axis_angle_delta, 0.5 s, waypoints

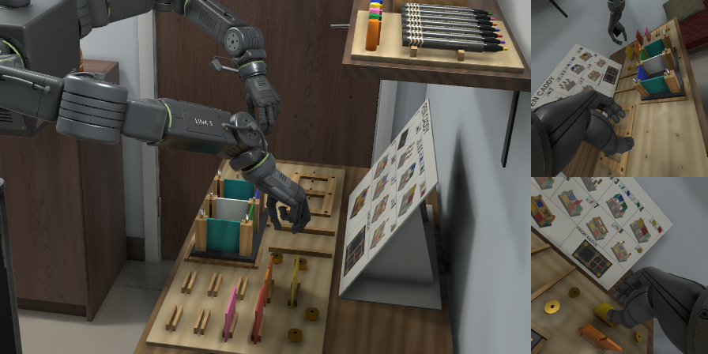R 616 -160 139, 1 0 -100, 100 0 1, 18, tips 13 24 104, 20 54 106, 6 54 105, -8 34 55, -18 33 50. L 504 235 161, 0 0 -100, -63 77 0, 32, tips 13 -17 104, 20 -61 105, 5 -62 106, -9 -34 55, -18 -32 50. Base. Camera 726 -1442 868, -11 89 -44, 99 14 4

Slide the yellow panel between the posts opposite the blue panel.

right position: 2.8 -4.1 -3.2; rotation: 0.22 0.98 0.00 0.6; gripper: 1.8; thumb: 0.0 0.0 0.0; index: 0.0 0.0 0.0; middle: 0.0 -0.1 0.0; ring: 0.0 0.0 0.0; little: 0.0 0.0 0.0
left position: 0.0 0.0 0.0; thumb: 0.0 0.0 0.0; index: 0.0 0.1 0.0; middle: 0.0 0.0 0.0; ring: 0.0 0.0 -0.1; little: 0.0 0.0 0.0
base: 0.0 0.0 0.0
